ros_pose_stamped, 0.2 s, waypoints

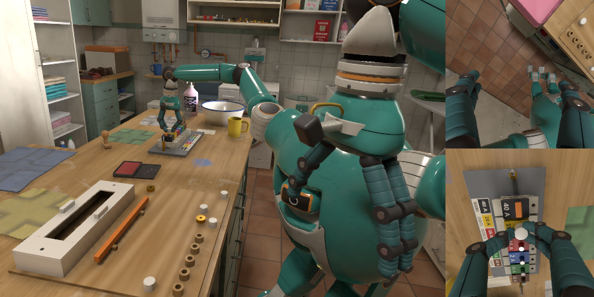R 254 -705 87, 3 -3 -100, 79 -62 4, 10, tips 0 -14 144, 12 13 146, -12 14 145. L 369 296 292, 0 0 -100, 0 -100 0, 126, tips 0 75 145, 12 -74 147, -12 -74 147. Base. Camera 626 487 485, -44 -82 -36, -89 46 5
right_pose: {position: {x: 0.2539, y: -0.7046, z: 0.0866}, orientation: {x: 0.899, y: 0.438, z: 0.007, w: 0.018}}
right_gripper: {position: 0.0105}
right_thumb: {thumb_x: 0.0000, thumb_y: -0.0144, thumb_z: 0.1443}
right_index: {index_x: 0.0115, index_y: 0.0126, index_z: 0.1457}
right_middle: {middle_x: -0.0115, middle_y: 0.0138, middle_z: 0.1453}
left_pose: {position: {x: 0.3689, y: 0.2963, z: 0.2920}, orientation: {x: 1.000, y: 0.001, z: 0.002, w: 0.002}}
left_gripper: {position: 0.1261}
left_thumb: {thumb_x: 0.0000, thumb_y: 0.0751, thumb_z: 0.1455}
left_index: {index_x: 0.0115, index_y: -0.0741, index_z: 0.1465}
left_middle: {middle_x: -0.0115, middle_y: -0.0741, middle_z: 0.1465}
base: {forward: 0.0000, left: 0.0000, turn_left: 0.000}

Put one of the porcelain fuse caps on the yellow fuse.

right_pose: {position: {x: 0.2539, y: -0.7046, z: 0.0771}, orientation: {x: 0.899, y: 0.438, z: 0.007, w: 0.015}}
right_gripper: {position: 0.0000}
right_thumb: {thumb_x: 0.0000, thumb_y: 0.0052, thumb_z: 0.1347}
right_index: {index_x: 0.0115, index_y: -0.0042, index_z: 0.1386}
right_middle: {middle_x: -0.0115, middle_y: -0.0015, middle_z: 0.1393}
left_pose: {position: {x: 0.3695, y: 0.2954, z: 0.2919}, orientation: {x: 1.000, y: 0.001, z: 0.001, w: 0.001}}
base: {forward: -0.0001, left: 0.0000, turn_left: 0.000}
